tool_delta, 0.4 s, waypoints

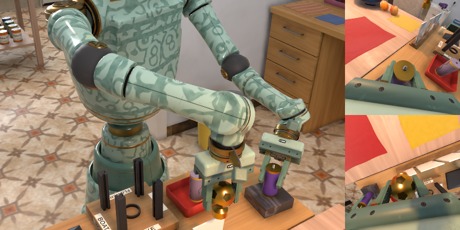R 107 610 667, 0 100 0, -92 0 -40, 54. L 264 724 868, -39 53 -75, -89 -1 45, 37. Base. Camera 816, 1 52 85, 100 -1 0

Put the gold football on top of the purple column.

R500500500500500500490 L499500500500500500538 B500500500
